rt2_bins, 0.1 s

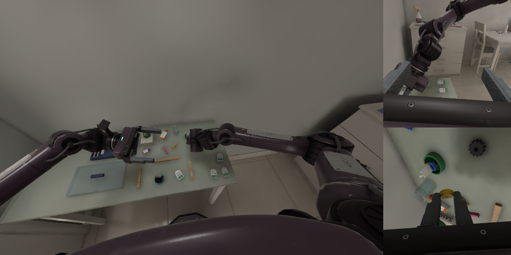R 533 -54 74, 56 36 -75, -82 9 -57, 19. L 398 84 272, -19 -98 -7, -98 19 -2, 110. Base. Head -9 50. Camera 131 -11 666, 64 -10 -77, -15 -99 0

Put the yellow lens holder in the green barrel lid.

0 128 126 130 110 117 147 255 128 128 128 128 128 128 0 128 128 128 128 128
